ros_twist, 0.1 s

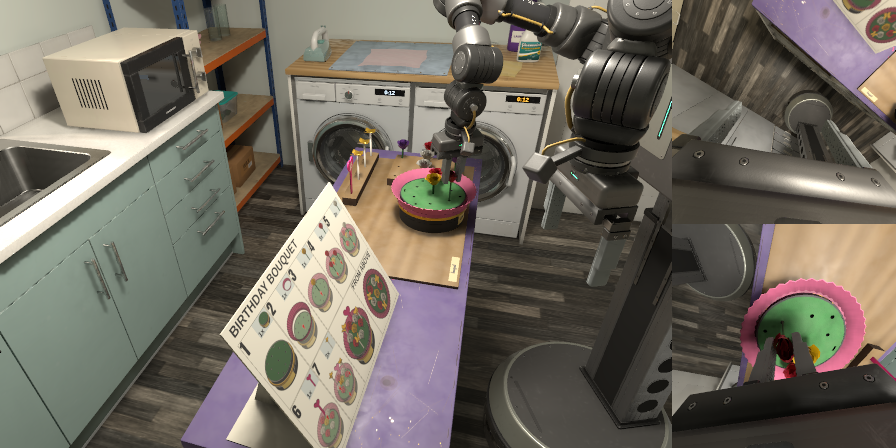R 458 -145 147, 1 -11 -99, 99 13 0, 23. L 487 405 348, 0 0 -100, 0 -100 0, 110. Camera 831 872 739, -7 -82 -57, -99 11 -4

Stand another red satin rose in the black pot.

right_twist: {linear: {x: 0.001, y: -0.002, z: -0.095}, angular: {x: 0.00, y: 0.00, z: 0.00}}
right_gripper: {position: 0.020}
left_twist: {linear: {x: 0.000, y: 0.000, z: 0.000}, angular: {x: 0.00, y: 0.00, z: 0.00}}
left_gripper: {position: 0.110}
